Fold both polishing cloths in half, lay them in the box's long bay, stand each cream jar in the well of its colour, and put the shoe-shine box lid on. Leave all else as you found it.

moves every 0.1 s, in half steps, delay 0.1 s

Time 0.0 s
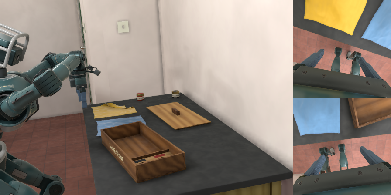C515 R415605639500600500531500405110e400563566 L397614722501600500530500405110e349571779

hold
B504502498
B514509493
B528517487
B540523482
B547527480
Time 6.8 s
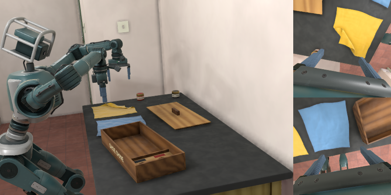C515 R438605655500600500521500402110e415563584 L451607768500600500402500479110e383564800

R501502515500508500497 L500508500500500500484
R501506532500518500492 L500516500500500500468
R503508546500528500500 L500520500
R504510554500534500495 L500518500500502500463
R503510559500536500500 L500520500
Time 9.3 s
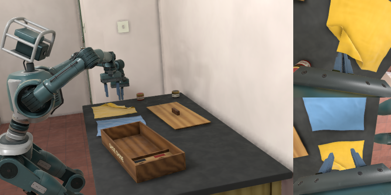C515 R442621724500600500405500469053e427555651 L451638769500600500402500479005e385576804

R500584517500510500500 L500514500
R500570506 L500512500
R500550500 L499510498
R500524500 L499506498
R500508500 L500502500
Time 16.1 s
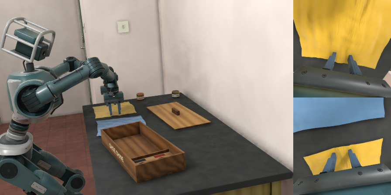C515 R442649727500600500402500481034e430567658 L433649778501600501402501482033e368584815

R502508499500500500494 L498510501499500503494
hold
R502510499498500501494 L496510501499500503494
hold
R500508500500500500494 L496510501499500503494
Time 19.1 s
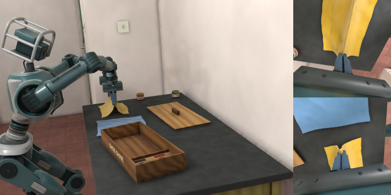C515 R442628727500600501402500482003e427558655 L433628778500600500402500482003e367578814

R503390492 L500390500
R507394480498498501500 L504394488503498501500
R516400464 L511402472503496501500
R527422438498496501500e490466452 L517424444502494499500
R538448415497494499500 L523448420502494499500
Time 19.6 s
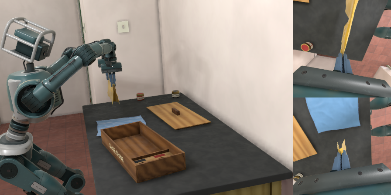C515 R444604722500600501402500480003e424550651 L434604773500600500402500481003e370569810

R544474402497494499500 L528474406503494501500e555462449
R545492395498494501500 L530492400503492501500e556468444
R547500394498492501500 L530500400502490499500e557474442
R547500394497492499500 L529500399500492500500e555480438
R546500392497492499500 L529500399500492500500e555482432
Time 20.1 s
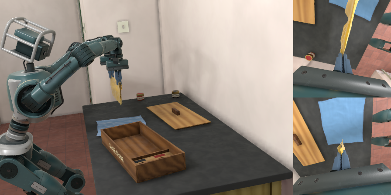C515 R455599697500600501404500473003e425548630 L442599747500600500403500474003e385560797

R546500392497492499500 L529502399502492499500e553484426
R546500392497494499500 L529502399502492499500e551486420
R544502393496494500500 L529502399502492499500e547490416
R546502392496492501500 L529502399502492499500e542492409
R546500392498492501500 L529502399502492499500e539496406
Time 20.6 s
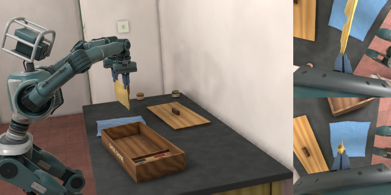C515 R467599671500600501406500467003e424551611 L450599719500600500405500468003e398556777

R544500397497494499500 L527502404502492499500e532500406
R542502404497494499500 L524500413502492499500e525502409
R532502423 L519500433500494500500e517504427
R525500443497498499500 L514502454501496502500e511504444
R515500466 L507502478503496501500
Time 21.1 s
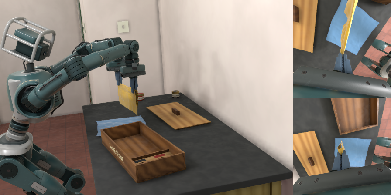C515 R477599648499600501408500461003e421556598 L456599695500600499407500462003e407557750

hold
hold
R502502495497500499500
hold
hold
hold
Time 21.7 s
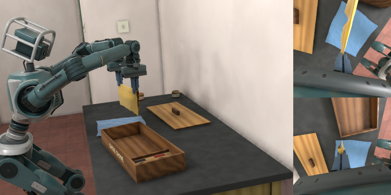C515 R477599647500600501408500461003e421557598 L457599694500600499408500461003e407557749

R503500492 B500498500
B500494500
B501489500
L500502504503500501500 B502484500
B502481500
B503477500
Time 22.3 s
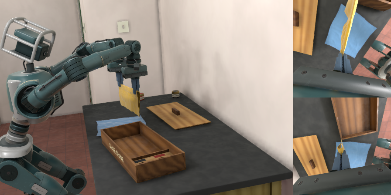C515 R479599641500600501408500461003e423557592 L458599689500600499408500462003e409557743

B503474500
B503471500
B504468500
B504466501
B504464501
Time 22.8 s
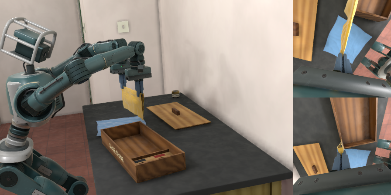C515 R483599629500600501408500461003e427557580 L463599676500600499408500462003e413557731

B504463500
B505462500
B505461500
B504462500
B504463500
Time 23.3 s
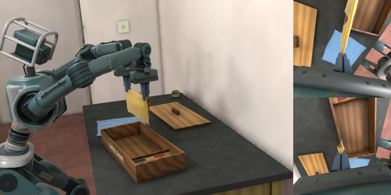C515 R490599610500600501408500460003e434557561 L469599657500600499408500461003e419557712

B504464500
B504466500
B504468500
B504471500
B503474500
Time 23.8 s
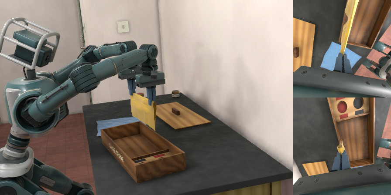C515 R496599591500600501408500460003e440557543 L475599639500600499408500462003e425557694

B502477500
B502481501
B502485500
B501489500
B501494500
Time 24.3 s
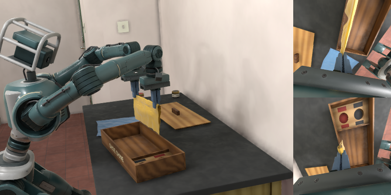C515 R500599580500600501408500460003e444557531 L479599627500600499408500461003e429557682

hold
hold
hold
hold
hold
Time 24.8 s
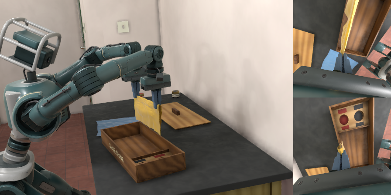C515 R500599579500600501408500460003e444557530 L479599626500600499408500461003e429557682

R498526501 L502524499500500500500
R498552501 L504550499503498501500
R502574499 L503572501
R499580498 L497580499e511526513
R484576493 L485576495
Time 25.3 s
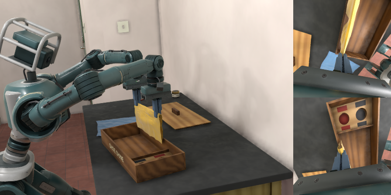C515 R500610579500600500408500461003e445560528 L480610626500600500408500461003e431561683

R468566489 L470568488
R454552481 L454552481
R444542477e472510455 L444542477
R442536477 L444538477
R447538480 L448540477
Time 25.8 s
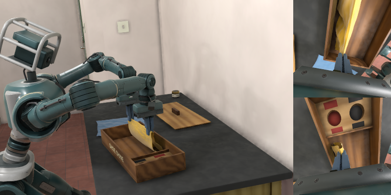C515 R489626575500600500408500461003e442566519 L470625621500600500408500461003e433565686

R455546483 L456544481e501504497
R461548487 L460548481
R465550488 L468550484
R472550489 L473550487
R477546492 L479544489
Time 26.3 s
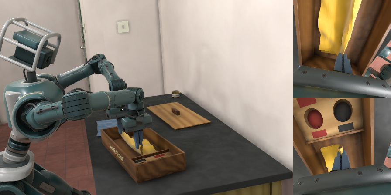C515 R478638571500600500408500461003e436571510 L459638616500600500408500461003e434567686

R481536495e494526485 L482538492
R488520496e496520489 L490522495
hold
hold
R502502499
R500502500500500500511 L500502500500500500511
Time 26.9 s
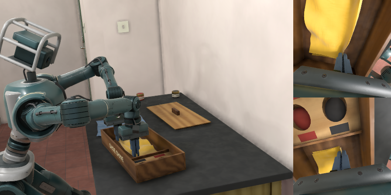C515 R475644570500600500408500461003e435576507 L456644615500600500408500461003e435570684

hold
hold
hold
R497500499 L497498499
R484500493 L483500494
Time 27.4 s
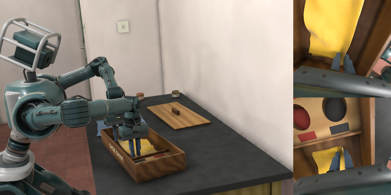C515 R475645570500600500408500461014e435576507 L456644615500600500408500461014e435570684

R469494486 L469494486e496484491
R472466487 L472466487
R483434494 L484434493
R494408500 L496410500
R501400508500502500504 L503400507500502500504e478456511
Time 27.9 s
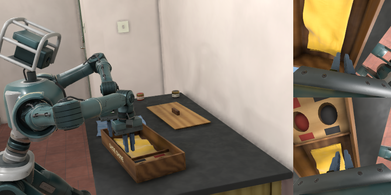C515 R469632568500600500408500461014e430575504 L450632613500600500408500461014e432563684

R498414535 L503412535500504500500
R493436565498506501505e531448548 L501436568500506500507
R489466588498508501500e541446561 L498468595501506502500
R486490598500508500505e544456569 L498490606501508502505
R485502600501508502500e546464574 L497500608500510500500
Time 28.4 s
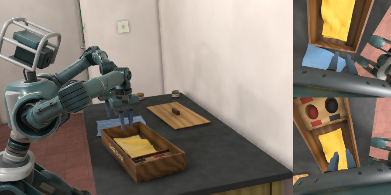C515 R467618585500600499406500466028e437563516 L451618631500600500406500466028e425558702

R484502603500508500505e544466580 L497502608500510500505
R484500603502510499500e539470584 L497500608501508502500
R483500601502510499505e533474586 L497500608501508502505
R485500600502508499500e528478590 L497500608500508500500
R484500603502508499505e523482594 L496500611500508500505
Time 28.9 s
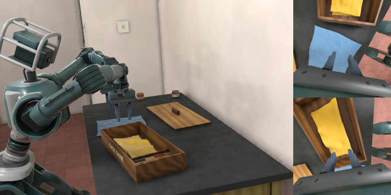C515 R463618609500600499404500473038e446556534 L450618658500600500404500473038e415561722

R484500603501508502500e520486595 L497500608500510500500
R485500600500508500505e513490596 L497502608501510502505
R485506600502508499500e509494595 L498506606501508502500
R484514596502508499503 L497514604500508500503
R486536587500508500500 L497534593500508500500
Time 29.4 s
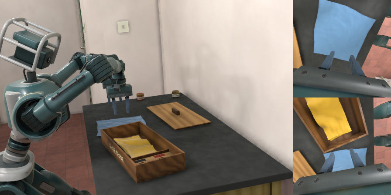C515 R459620639500600500402500482051e451553566 L449619690500600499402500482051e395571742

R488558573500506500500 L498558578500506500500
R493576550502504499500 L501576551500504500500
R496582527 L498582529e485528512
R498572511502502499500 L498570511502502499500
R499552503 L500550504
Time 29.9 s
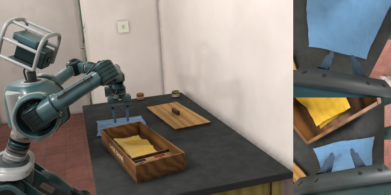C515 R457637651500600500401500485051e453560579 L449636703500600500401500485051e388579748

R499526498 L500526500
R501508497
hold
L500500500
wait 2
R499510498 L502510499
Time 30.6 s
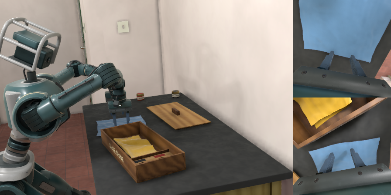C515 R457642651500600500401500486051e454563580 L449641703500600500401500485051e388581748

R499528496500504500500 L507526495500504500500
R496540495500506500500 L508538493500506500500
R498540494500506500500 L508540493500506500500
R499532496 L505532496500504500500
R499520496 L503518497
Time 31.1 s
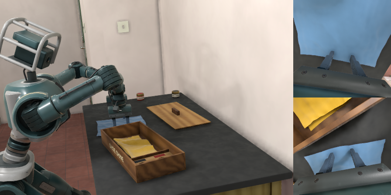C515 R456649650500600500401500489051e456566580 L450649702500600500401500489051e391584747

R499516498 L502514499
R499514498
R497512499498500501500 L500510500
R499510498
R499510498498500501494 L502508499499500503494
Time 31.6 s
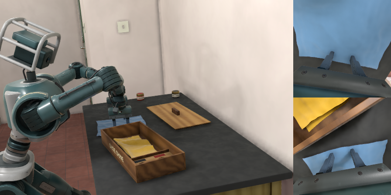C515 R456649650500600500401500490051e456566580 L450649702501600501401501489051e391584747

hold
R499508498500500500494
L497508499499502503494
R499508498500500500494
L496508500499500503494
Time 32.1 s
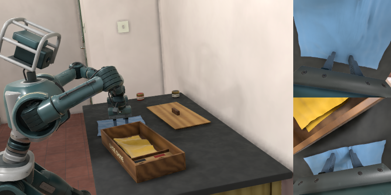C515 R456649650500600500401500490039e456566580 L451649702501600501401501490040e391584747

R502508499500500500494
L496510500499500503494
R502508499498500501494
L497510499499500503494
R502510499500500500494
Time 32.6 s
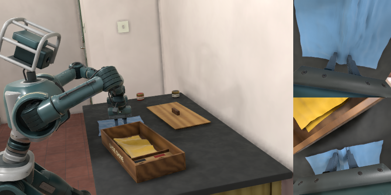C515 R456649650500600500401500490028e456566580 L451649702501600500401501490027e391584747

L497508499499500503494
R501508497500500500494
L496510501499500503494
R501508497498500501494
L496510501499500503494
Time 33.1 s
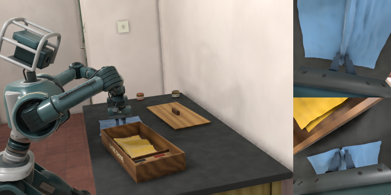C515 R456649650500600500401500490014e456566580 L451649702501600500401501490016e391584747

R500510500500500500496
L498508501501500502497
R500510500500500500497
R502508499 L498510501499500503497
R502508499498500501497
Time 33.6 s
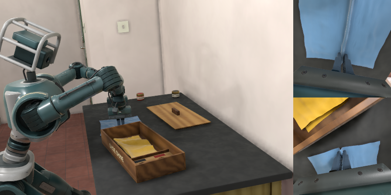C515 R456649650500600500401500490005e456566580 L451649702501600500401501490003e391584747

hold
hold
L496510501501500502497
R502510499
R502510499500500500504
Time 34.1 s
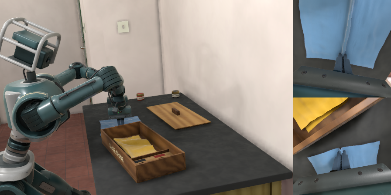C515 R456649650500600500401500490003e456566581 L451649702501600500401501490003e391584747

R502500499 L496500501499500503504
R503484497 L497484503
R503474497 L500474504
R500472496 L499474503
R500484496 L500484504
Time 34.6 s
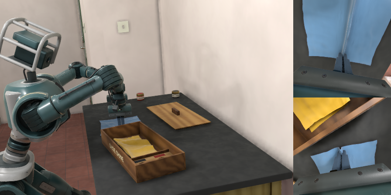C515 R456646650500600500401500490003e455565579 L451646702500600500401500490003e391583747

R501494497 L500492504
hold
hold
hold
R500472496 L501472504
R500442496 L501440504
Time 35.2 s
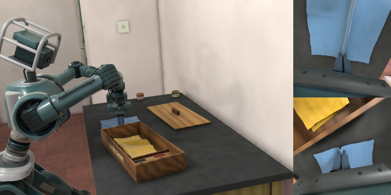C515 R456644650500600500401500490003e455563578 L450644702500600499401500490003e390582747

R500412496 L500412504
R501396497 L500396504e497462493
R500388496 L501388504e500456489
R501388491 L500386500e505456485
R505392474498498501500 L500392483503498501500e514454480
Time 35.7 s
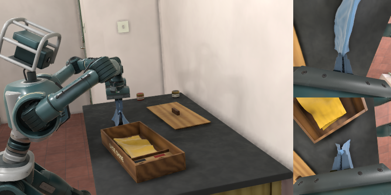C515 R456619649500600501401500490003e450553574 L451618702500600499401500490003e390573745

R508402454498496501500 L498402462503496501500e523450472
R511428427497494499500 L496426433503492501500
R511454406497490499500 L493454410503490501500
R514478392498490501500e492498400 L494480395503488501500
R516494387498490501500e487506395 L494494391502488499500
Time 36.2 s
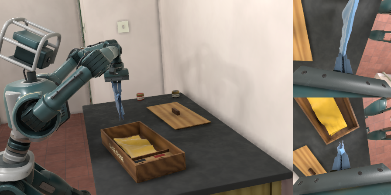C515 R458600636501600501401501485003e447547561 L450599688500600499401500485003e397563738

R514500385498488501500 L492500391502488499500
R514500385497488499500 L492500391502488499500e546464437
R514500385496490500500 L492500390502488499500e545462429
R514500385496490500500 L492500390502490499500e545466423
R514500385497488499500 L492500391500490500500e543472417
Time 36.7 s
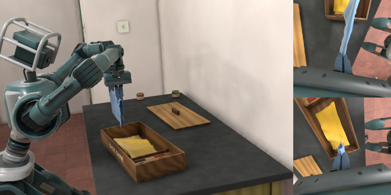C515 R461599607500600501403501475003e443552534 L448599658501600500403500475003e410554722

R515500385498490501500 L494500391500488500500e537474413
R515500385496490501500 L494500389503488501500e534476405
R514502387496490500500 L492504391503488501500e529482403
R514514392496490500500 L493514398502488499500e525490409
R513528401496490500500 L493528409502490499500e521498417
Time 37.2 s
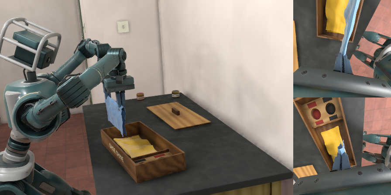C515 R465599579500600501406500466003e433562512 L447599628500600499406500466003e420548698

R511552429 L493554438e521510445
R508574460497496499500 L498576473503496501500e521522472
R514582486 L508582499e521530494
R525578499 L520578512e520532503
R543562511 L537564522e520532507
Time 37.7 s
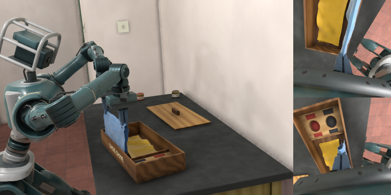C515 R467614565499600501408500461003e427573502 L447613613501600499408500461003e426551685

R557548519 L549550528503500501500e517532511
R562542521 L556544530e516532509
R559544520 L556544528e515532505
R551546517 L548548524e514530503
R544550515 L540552521e513532501
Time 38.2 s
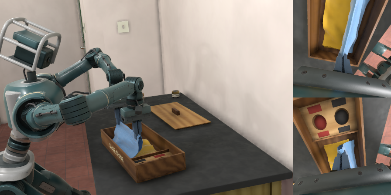C515 R481628571499600501408500461003e438574511 L461628619500600499408500461003e431562687

R538554511 L535552519e513530499
R531554509 L530552516
R527548509 L524550512
R522542507 L519542510
R513526501 L511526506
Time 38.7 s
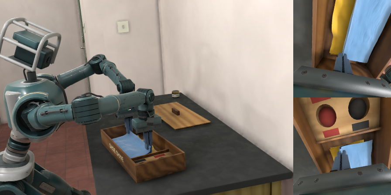C515 R490641575499600501408500461003e444578516 L469641622500600500408500461003e434570686

L504510505500500500500
hold
R501500497
L499500503
R501500497497500499511 L499500503503500501511
